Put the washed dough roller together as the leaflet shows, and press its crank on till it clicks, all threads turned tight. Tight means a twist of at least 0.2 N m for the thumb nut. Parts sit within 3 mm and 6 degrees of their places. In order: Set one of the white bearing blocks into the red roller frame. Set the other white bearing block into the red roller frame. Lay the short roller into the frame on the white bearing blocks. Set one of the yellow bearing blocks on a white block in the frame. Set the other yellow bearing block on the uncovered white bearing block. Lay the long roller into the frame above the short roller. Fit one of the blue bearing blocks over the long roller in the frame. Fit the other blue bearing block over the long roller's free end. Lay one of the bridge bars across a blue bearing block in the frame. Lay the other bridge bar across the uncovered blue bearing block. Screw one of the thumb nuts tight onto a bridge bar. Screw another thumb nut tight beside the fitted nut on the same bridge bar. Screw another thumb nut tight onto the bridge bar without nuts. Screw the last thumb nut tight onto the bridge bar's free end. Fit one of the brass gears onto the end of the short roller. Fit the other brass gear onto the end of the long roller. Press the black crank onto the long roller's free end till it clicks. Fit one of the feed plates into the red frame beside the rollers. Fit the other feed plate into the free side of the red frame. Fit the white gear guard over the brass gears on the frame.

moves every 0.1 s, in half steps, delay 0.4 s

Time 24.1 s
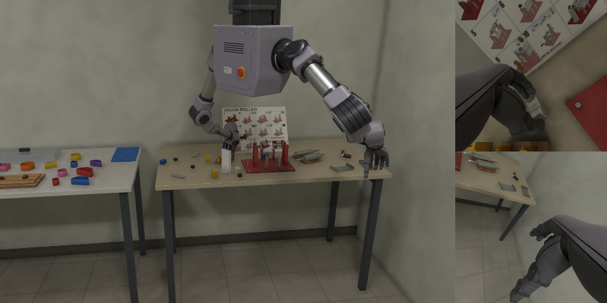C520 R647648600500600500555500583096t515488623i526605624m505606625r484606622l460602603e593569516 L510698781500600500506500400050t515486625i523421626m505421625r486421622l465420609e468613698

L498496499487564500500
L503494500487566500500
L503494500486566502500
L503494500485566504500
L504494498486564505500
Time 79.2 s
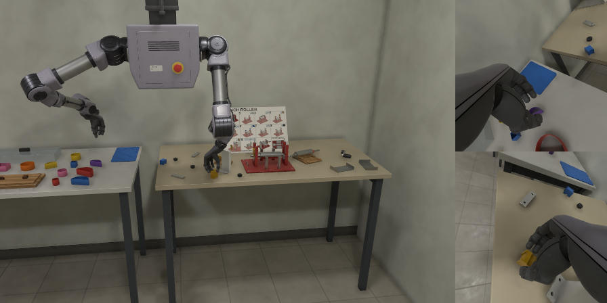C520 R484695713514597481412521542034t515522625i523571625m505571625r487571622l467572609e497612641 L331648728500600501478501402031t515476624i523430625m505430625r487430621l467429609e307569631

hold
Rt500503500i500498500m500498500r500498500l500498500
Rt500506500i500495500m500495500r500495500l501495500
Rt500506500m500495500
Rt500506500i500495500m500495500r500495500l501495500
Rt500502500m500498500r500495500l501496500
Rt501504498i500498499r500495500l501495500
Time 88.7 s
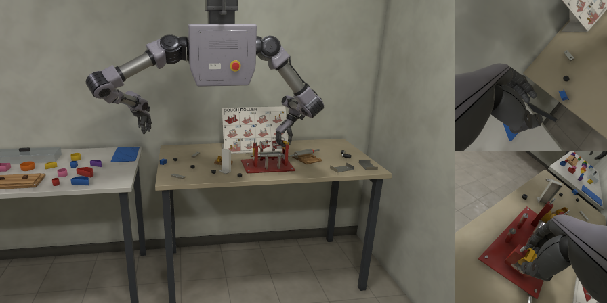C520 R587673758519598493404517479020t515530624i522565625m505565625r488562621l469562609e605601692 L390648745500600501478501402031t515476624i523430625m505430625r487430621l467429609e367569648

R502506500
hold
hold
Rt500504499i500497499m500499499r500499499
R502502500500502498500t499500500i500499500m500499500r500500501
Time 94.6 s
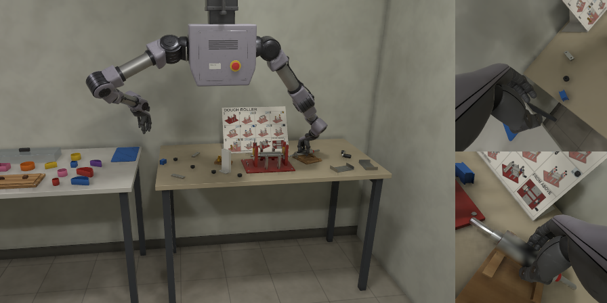C520 R621698792500600500453500589037t514520625i523571626m505572626r487571622l467570610e599602717 L390648745500600501478501402031t515476624i523430625m505430625r487430621l467429609e367569648

R500494502i498477493m500487496
R500484502t504538484i498478493
R502468502t503536486i498479494m500488496
R504456501t503533488i498481494m500489496l500499500
R502444500t502530490i499483495m500490497
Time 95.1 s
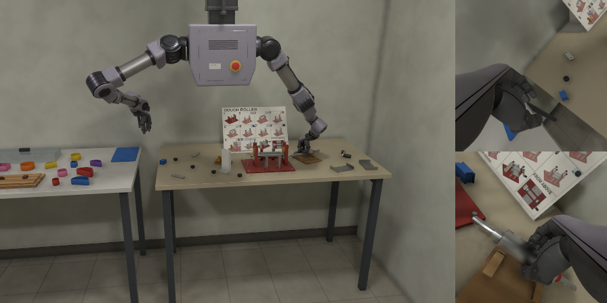C520 R621698792500600500453501588033t515524624i523571625m505572626r487572622l468568609e599602717 L390648745500600501478501402031t515476624i523430625m505430625r487430621l467429609e367569648

R500450502t502527491i499484496m500491497r500496499
R500472502t502526492i499485496
Rt502525493i499486497m500492498
Rr500497499
hold
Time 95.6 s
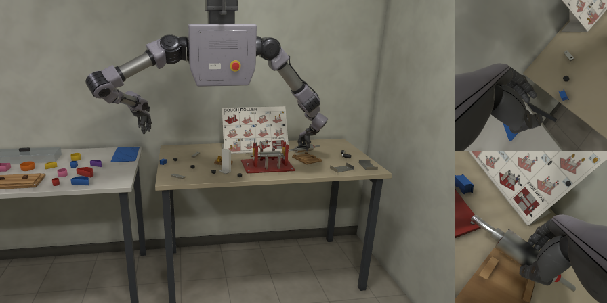C520 R621689792501600500453501588033t515523624i523571625m505572626r487572622l468568609e604600709 L390648745500600501478501402031t515476624i523430625m505430625r487430621l467429609e367569648

Rt502526492
R500494500
R498472500
R492448497500502500500t502528491i499485496m500491497l499500500
R475424489500506500500
R448414477500510500500
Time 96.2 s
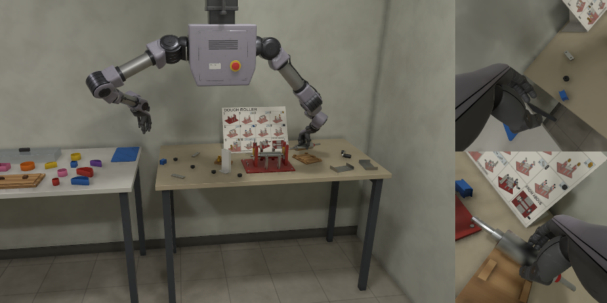C520 R621687792500600500453501589034t515522624i523571626m505571626r487572621l468567609e606599707 L390648745500600501478501402031t515476624i523430625m505430625r487430621l467429609e367569648

R425418468500514500500t502529491
R412432463502514502500
R402442459502516502500
R401452455500518502500
R397458451500518502500
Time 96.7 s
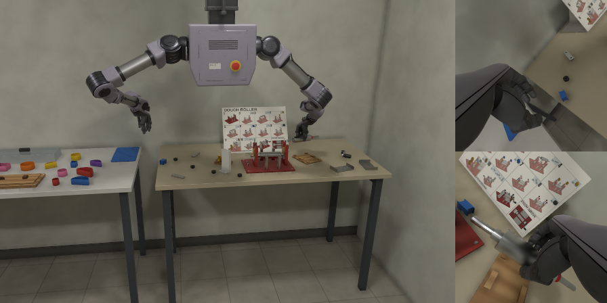C520 R614672789501600499458501591034t515523624i523571626m505571626r487572621l468568609e614592696 L390648745500600501478501402031t515476624i523430625m505430625r487430621l467429609e367569648

R400466445500518500500
R403474441500516500500t502528491l499500500
R405480438500516500500
R412492430500514500500
R422508428500512500500
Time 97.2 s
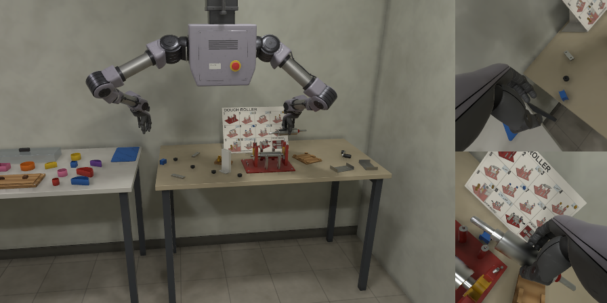C520 R589659777501600500472500596034t515523624i523571626m505571626r487572621l468568609e615589679 L390648745500600501478501402031t515476624i523430625m505430625r487430621l467429609e367569648

R446542445500508500500
R474568468
R493568489500502500500
R500550498
R500532500
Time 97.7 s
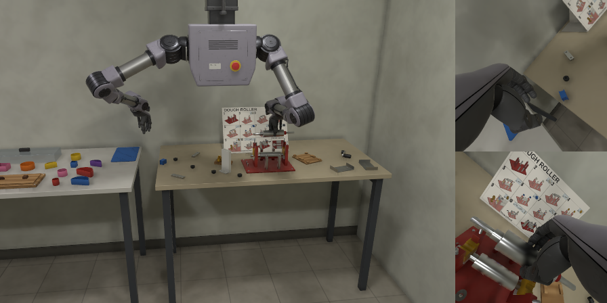C520 R567658760502600500485500599034t514523624i523571626m505571626r487572621l467568609e586604658 L390648745500600501478501402031t515476624i523430625m505430625r487430621l467429609e367569648

R502520500
R502508500
hold
hold
hold
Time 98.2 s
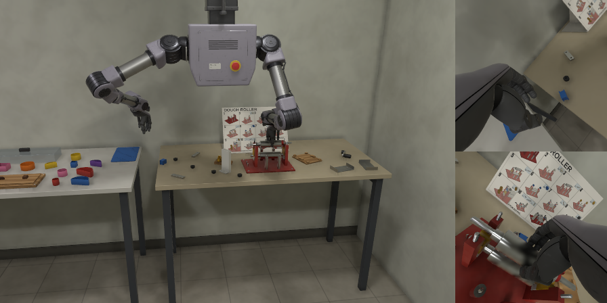C520 R565672757502600500486500599034t514523624i523571626m505571626r487572621l467568609e572607654 L390648745500600501478501402031t515476624i523430625m505430625r487430621l467429609e367569648

R502504500501500496500
R502510502501502494500
R500512502501502494500
R498506502501500494500
R500506500
R500508500500500498500
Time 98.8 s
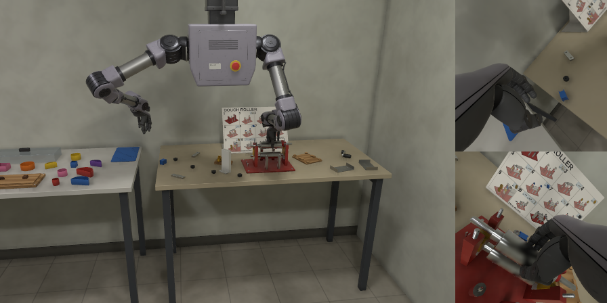C520 R566673757503600501486500599034t514523624i523571626m505571626r487572621l467568609e571608654 L390648745500600501478501402031t515476624i523430625m505430625r487430621l467429609e367569648

R498506500
R496502501
R496502499500500502500
R500504500499500504500
R504506501499500506500
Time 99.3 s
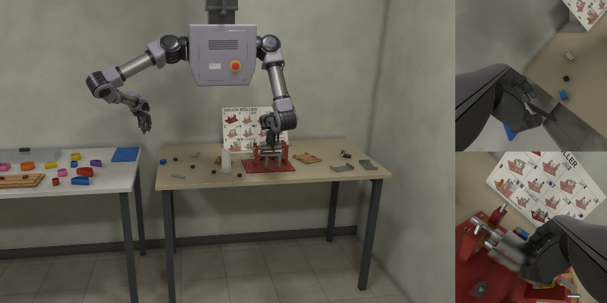C520 R565676757507600501487500599034t514523624i523571626m505571626r487572621l467568609e567609655 L390648745500600501478501402031t515476624i523430625m505430625r487430621l467429609e367569648

R504506501499500506500
Rr500496499l499500500
R500498500500500502500l499500500
R500498500l499500500
hold
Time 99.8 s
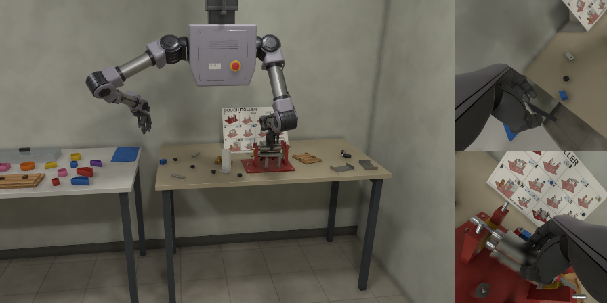C520 R565678757504600501487500599034t514523624i523571626m505571626r487572621l467568609e568609655 L390648745500600501478501402031t515476624i523430625m505430625r487430621l467429609e367569648

R500500500t502522494i499489497m500493498r500497499
Rt500507499i500496500m500498500r500499500
Rt500499500i500501500m500501500r500501500
Rl500501500
Ri500501500m500501500r500501500l500502500
Rt500500499i500501500m500501500r500501500
Rt500498500i500503500m500503500r500503500l499503500
Rt500493500i501506500m500506500r499507500l498507500
R500498500r499507500l498508500
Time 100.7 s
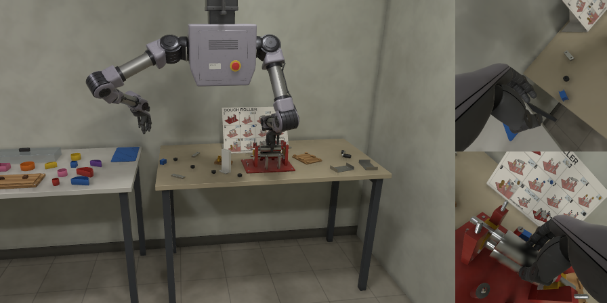C520 R565678758502600500487500599037t515520625i523573626m505573626r487573621l467569609e569609655 L390648745500600501478501402031t515476624i523430625m505430625r487430621l467429609e367569648

R500482500r500504500
R500462500t500499500m500501499r500501500l499503500
R499436506500498502500r500499500
R498422516499496504500
R492454547497490506500
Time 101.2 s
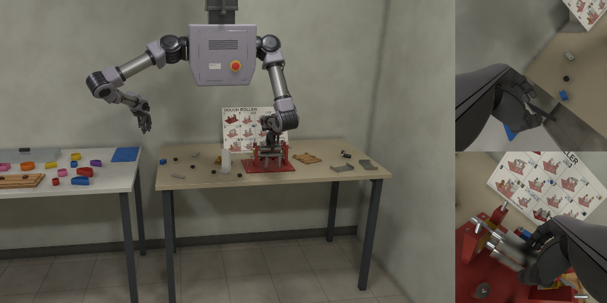C520 R565678757502600500487500599048t514515624i523578626m505578626r486579621l466577609e569609655 L390648745500600501478501402031t515476624i523430625m505430625r487430621l467429609e367569648

R486502579497484508500
R482546594499482510500
R483568591499480510500
R486582579497482510500
R487584571497484510500
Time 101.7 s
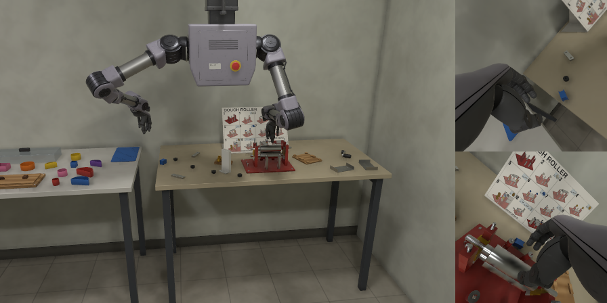C520 R564665761500600500484500599051t514514624i523579626m505579625r486580621l465580609e575608657 L391648745500600501478501402031t515476624i523430625m505430625r487430621l467429609e367569648

R490576551499488506500
R492562531499492504500
R497544512
R501524504
R500510500
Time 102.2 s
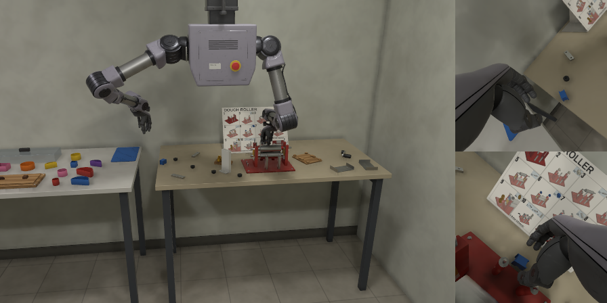C520 R560682783492600496468501595050t514514624i523579626m505579625r486580621l465580609e572617683 L390648745500600501478501402031t515476624i523430625m505430625r487430621l467429609e367569648

R500504500
hold
hold
R500512500t501502500i500498500m500499500r500498500l501497500
R498522500t501505500i500495500m500495500r500495500l501493500
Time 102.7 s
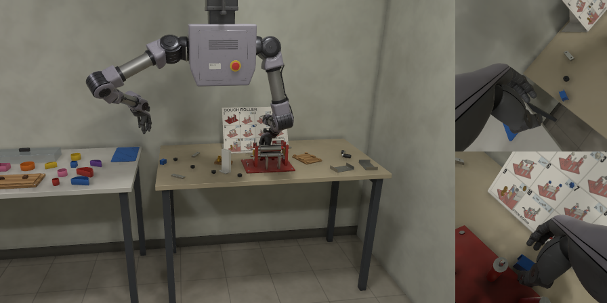C520 R559692787490599495464501593050t514514624i523579626m505579625r486580621l465580609e570619690 L390648745500600501478501402031t515476624i523430625m505430625r487430621l467429609e367569648

R498528500t500505500i499494500
R500526500t500505500i499494500m500495500r500495500
R500524500t500504500m500496500r500496500
R500516500i500497499m500499500
R500508500t501512498i499493499m500497500
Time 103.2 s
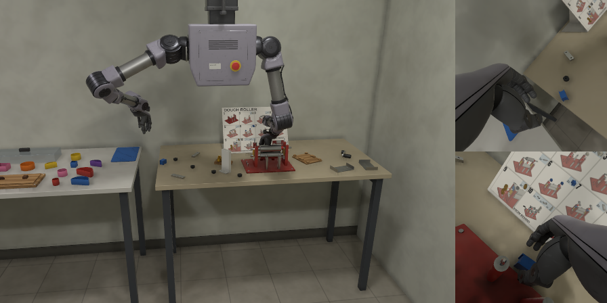C520 R559694787490599496464501593047t515516624i523577626m505578625r487577621l466576609e569619691 L390648745500600501478501402031t515476624i523430625m505430625r487430621l467429609e367569648

Rt500501500i500501500m500499500
hold
hold
Rt500503500i500495500m500497500r500497500l501496500
Ri500495500m500495500r500496500l501495500
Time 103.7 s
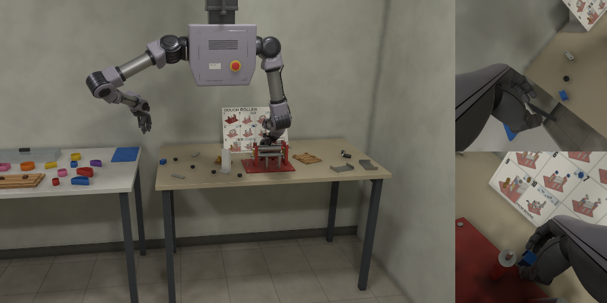C520 R559699787490599496464501593031t515524624i522569625m505572625r487572621l467573609e567619693 L390648745500600501478501402031t515476624i523430625m505430625r487430621l467429609e367569648

R500500500502500500500t500505500i499494500r500495500l501495500
Rt500504500i500495500m500495500r500496500l501495500
Rt500504500m500495500r500496500l501496500
Rt500501500i500499500m500501500r500495500l501496500
Rt500505499i500497499m500501500r500495500l501496500
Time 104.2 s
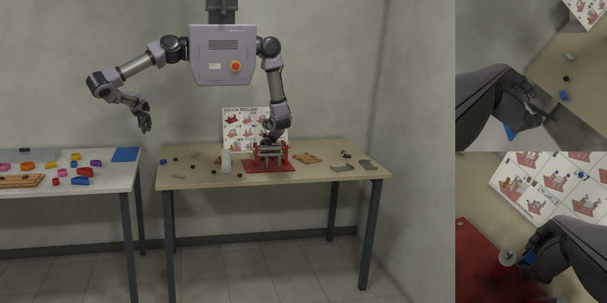C520 R559699787490599496464501593027t515526624i522567625m505568625r487569621l467569609e567619693 L390648745500600501478501402031t515476624i523430625m505430625r487430621l467429609e367569648

Rt501509497i500495498m500500499
R500498500r500499500
R500494500t501510497i499493498m500497499r500499500l500498500
R500488500t500509498m500498500r500498499
R500482500
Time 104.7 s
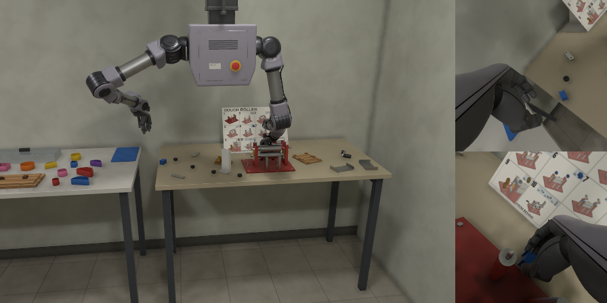C520 R559699787490599497464500593021t515528625i522564626m505565625r488562622l469563609e568619693 L390648745500600501478501402031t515476624i523430625m505430625r487430621l467429609e367569648

R500474500
R500468500
R500472500
R500484500
hold
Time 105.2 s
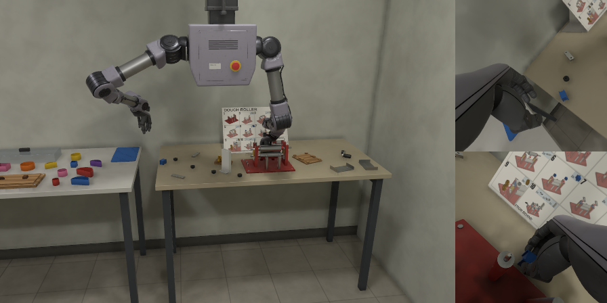C520 R559697787490599497465500593019t515529624i522563625m505564625r488562622l469560609e568619692 L390648745500600501478501402031t515476624i523430625m505430625r487430621l467429609e367569648

hold
hold
R504478497500494500500
R509454491500484500500
R525432477500466498500
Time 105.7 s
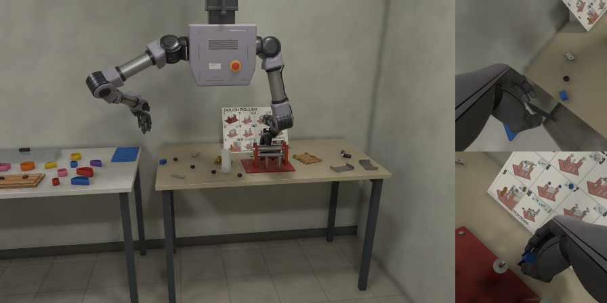C520 R559691787490599497464500593019t515529624i522563625m505564625r488562622l469560609e569619690 L390648745500600501478501402031t515476624i523430625m505430625r487430621l467429609e367569648

R535422464500450500500
R539422459500438500500
R539428459500434500500
R537436460500434502500
R539440459498434502500t502510498i500494499
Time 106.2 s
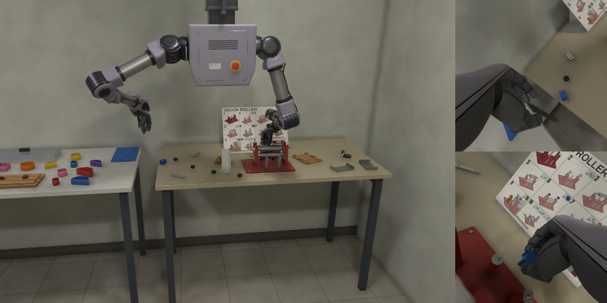C520 R562681784492600496450500587019t515529624i522563625m505564625r488562622l469560609e577617688 L390648745500600501478501402031t515476624i523430625m505430625r487430621l467429609e367569648

R541444459498434502500
R542446457500434502500
R546446451500432502500
R551454446500434502500
R551488448500442502500
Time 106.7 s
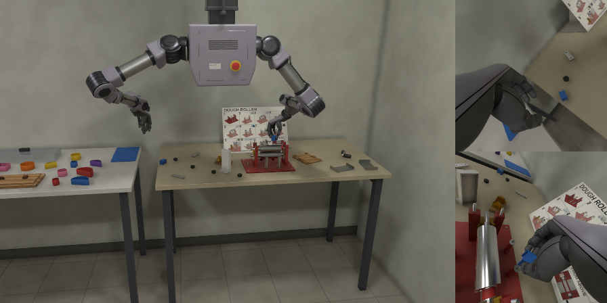C520 R572664773496600492411500546019t515529624i522564626m505564625r488562622l469560609e605601689 L391648745500600501478501402031t515476624i523430625m505430625r487430621l467429609e367569648

R546524451498450500500
R528544467498468500500
R512542487
R504532499
R500520502
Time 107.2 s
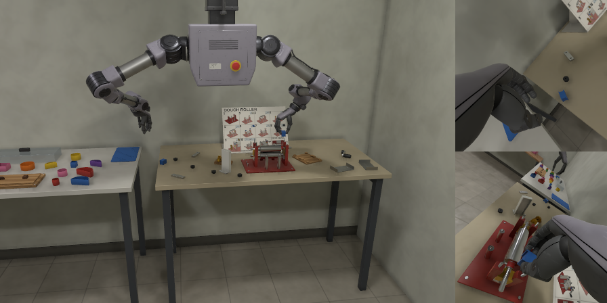C520 R584656760500600492400499492019t516530624i522564626m505564625r488562621l469560609e622582695 L391648745500600501478501402031t515476624i523430625m505430625r487430621l467429609e367569648

R500510500
Rt500509498m500498499r500499500
hold
hold
R501502504498498502500
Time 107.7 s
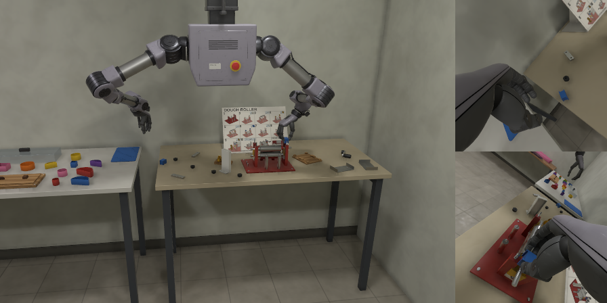C520 R587664758501600491402499482019t516530624i522564626m505564625r488562621l469560609e616590694 L390648745500600501478501402031t515476624i523430625m505430625r487430621l467429609e367569648

R501502506496496501500
R499504506496496501500
R500508500
R500510498
R500510500
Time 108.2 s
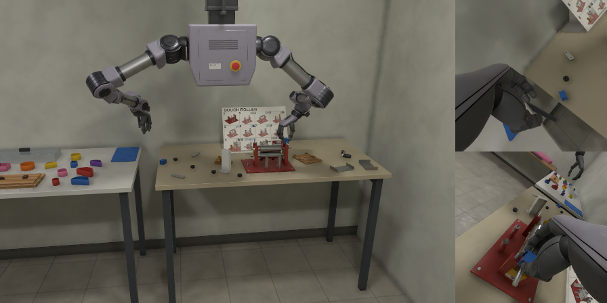C520 R587664758500600490402498482019t515529624i522563626m505563625r488562622l469560609e616591694 L390648745500600501478501402031t515476624i523430625m505430625r487430621l467429609e367569648

R500510500
R500510500
R500506500
hold
hold
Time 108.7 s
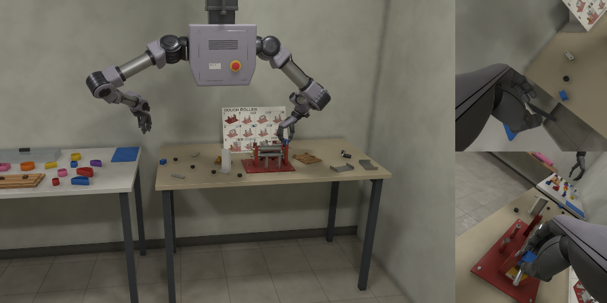C520 R587666758500599489402498480019t515529624i522563626m505563625r488562622l469560609e613594696 L390648745500600501478501402031t515476624i523430625m505430625r487430621l467429609e367569648

R502514500
R502528500
R502526500
R502514500
R502506500
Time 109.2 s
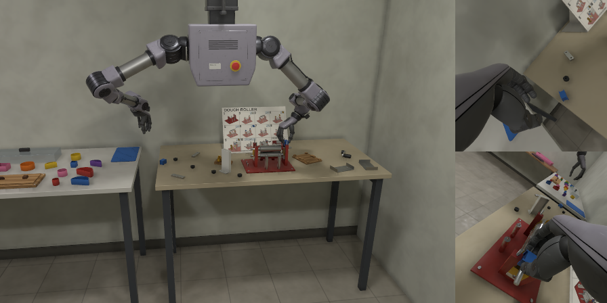C520 R587668758500599489402498480019t515529624i522564626m505563625r488562622l469560609e612595696 L390648745500600501478501402031t515476624i523430625m505430625r487430621l467429609e367569648

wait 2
Rt500504499i500496499m500499500
Rt499500500i500499500m500499500r500499500
Rt500499500i500501500m500501500r500501500l500501500
R502500500
R502484500t500499500i500501500m500502500r500502500l500502500
R500462500t500499500i500501500r500502500l500502500
R502436500t500496500i500504500m500504500r500504500l499504500
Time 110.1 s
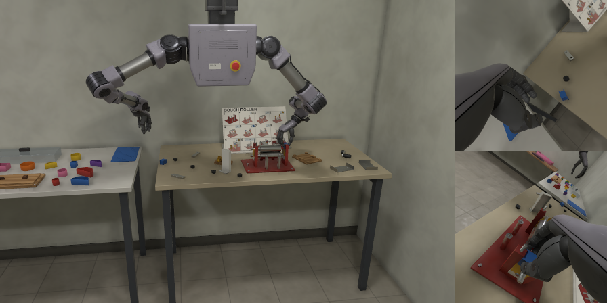C520 R587672758500599489402498480020t515529624i522565626m505564625r488562622l469560609e608598696 L390648745500600501478501402031t515476624i523430625m505430625r487430621l467429609e367569648

R502424500i500504499m500503500r500505500l499505500
R500426500t500498500l499507500
R498440500i500500499
R498464500
Ri500499500
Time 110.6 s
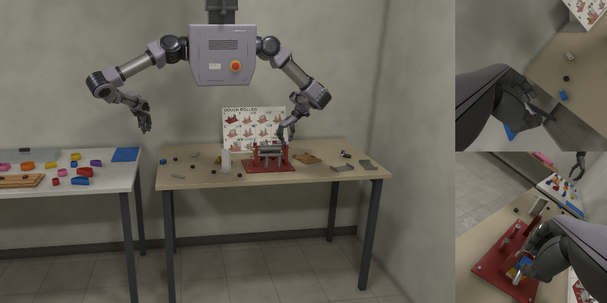C520 R587663758501599489402498480027t515526625i522568626m505568625r487566622l468564609e614593696 L390648745500600501478501402031t515476624i523430625m505430625r487430621l467429609e367569648

hold
hold
B500501500
B500505500
B499511500
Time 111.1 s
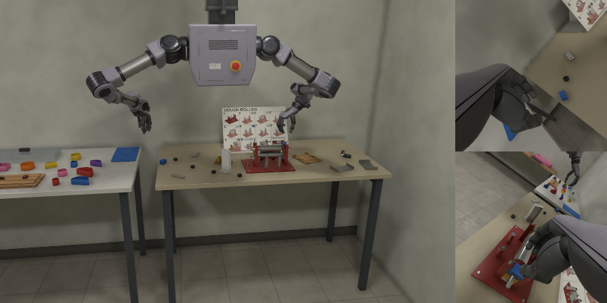C520 R587653758500599489402498480029t515525624i522569625m505569625r487569622l467569609e624580697 L390648745500600501478501402031t515476624i523430625m505430625r487430621l467429609e367569648

B498519500
B498528500
B498536499
B497544499
B496550499
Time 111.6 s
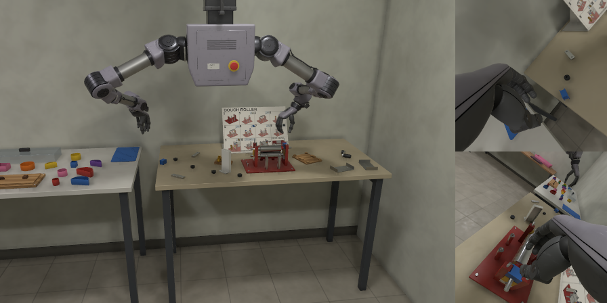C520 R584653758500599489402498480029t515525624i522569625m505569625r487569622l467569609e622580697 L388648745500600501478501402031t515476624i523430625m505430625r487430621l467429609e365569648

B496556500
B496561500
B496566499
B495569499
B495572499
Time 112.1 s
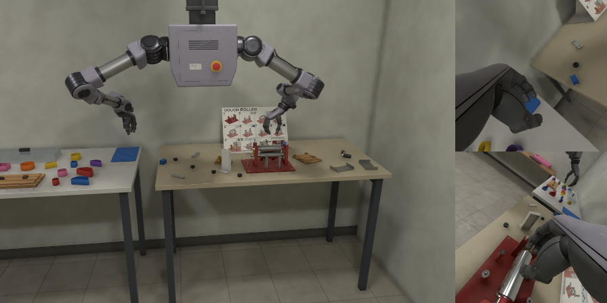C520 R564653753500599489402498481029t515525624i522569625m505569625r487569622l467569609e603580693 L367648741500600501478501402031t515476624i523430625m505430625r487430621l467429609e346569644

B494574499
B495575499
B495575499
B495574499
B495572499
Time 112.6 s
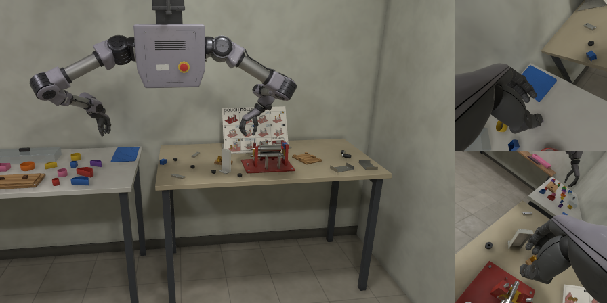C520 R529653746500599489402498481029t515525624i522569625m505569625r487569622l467569609e569580686 L333648734500600501478501402031t515476624i523430625m505430625r487430621l467429609e313569638

B495569499
B495566500
B495563500
B496556499
B496552499
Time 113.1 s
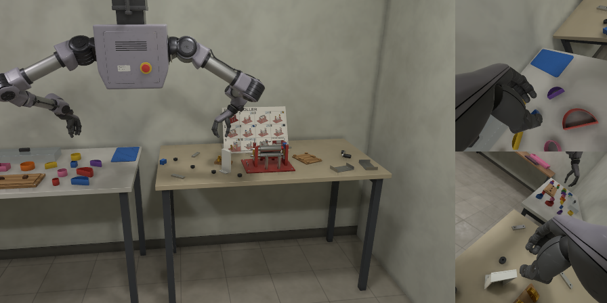C520 R492653739500599489402498481029t515525624i522569625m505569625r487569622l467569609e532580678 L295648727500600501478501403031t515476624i523430625m505430625r487430621l467429609e275569631

B497545499
B497538500
B498529500
B499521500
B499513500
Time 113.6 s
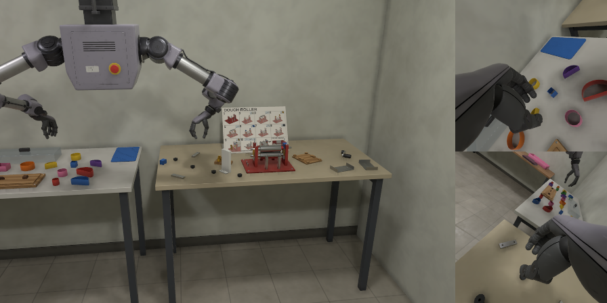C520 R463653733500599489402498481029t515525624i522569625m505569625r487569622l467569609e501580672 L266648722500600501477501403031t515476624i523430625m505430625r487430621l467429609e244569626

hold
hold
hold
hold
hold
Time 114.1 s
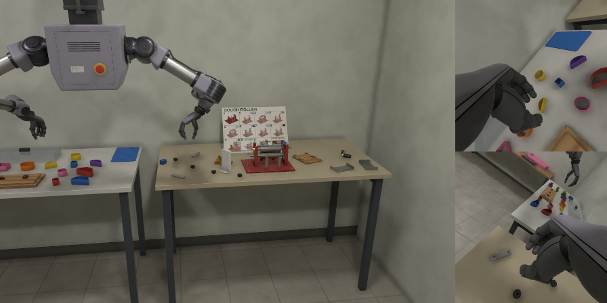C520 R451653731500599489402498481029t515525624i522569625m505569625r487569622l467569609e487580669 L254648720500600501477501403031t515476624i523430625m505430625r487430621l467429609e230569623

hold
R498502502i500501500l500501500
R483510512500504500500t500498500i500503500m500503500r500502500l499503500
R463522526500508500500
R441534542500514500500t500498500
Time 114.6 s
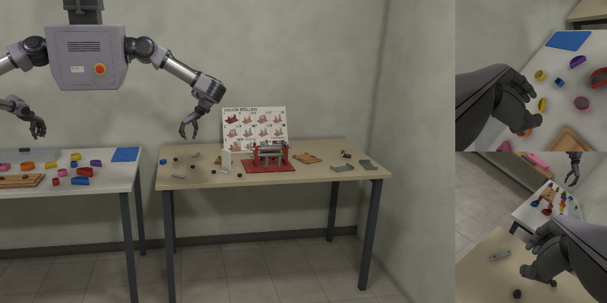C520 R451653731500599489402498481029t515525624i522569625m505569625r487569622l467569609e487580669 L255648720500600501477501403031t515476624i523430625m505430625r487430621l467429609e230569623

R426544552500520498500
R421548557500524498500
R419550557500528498500
R421552557500532498500
R421554557502534498500
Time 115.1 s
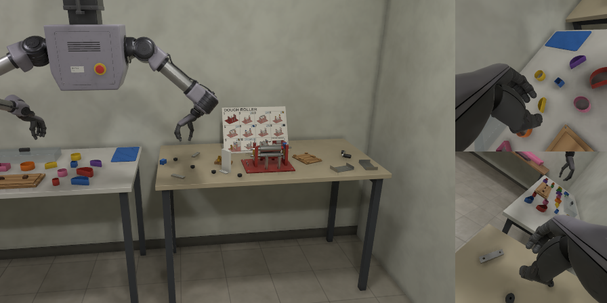C520 R443658737499599489401498489034t515523624i523572625m505572625r487571622l467572609e478592670 L255648720500600501477501403031t515476624i523430625m505430625r487430621l467429609e230569623

R423556556502532498500
R423560554502530498500
R432564549502526498500
R439568543502522496500
R458562529500516496500
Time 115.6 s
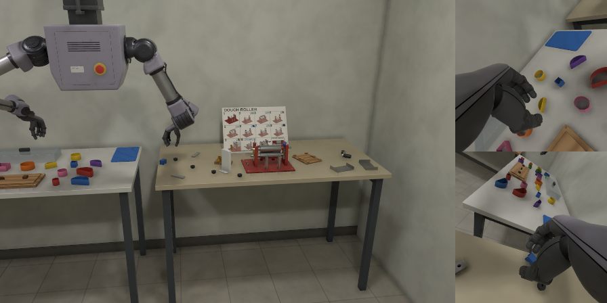C520 R422671752497599489401499515034t515523624i523572625m505572625r487571622l467572609e450612676 L255648720500600501477501403031t515476624i523430625m505430625r487430621l467429609e230569623

R478552518502510498500
R495538507
R500524502
hold
R500502500500500500500
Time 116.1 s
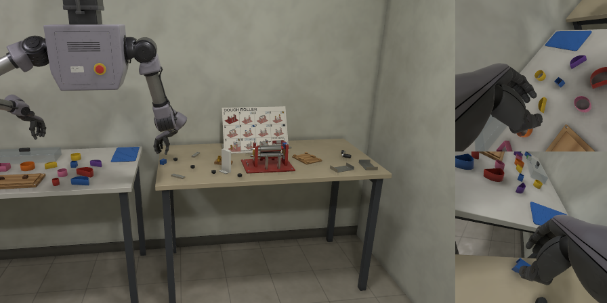C520 R407687762496599489406500534034t515523624i523572625m505572625r487571622l467572609e428618685 L254648720500600501477501403031t515476624i523430625m505430625r487430621l467429609e230569623

hold
hold
hold
hold
R502500500
hold
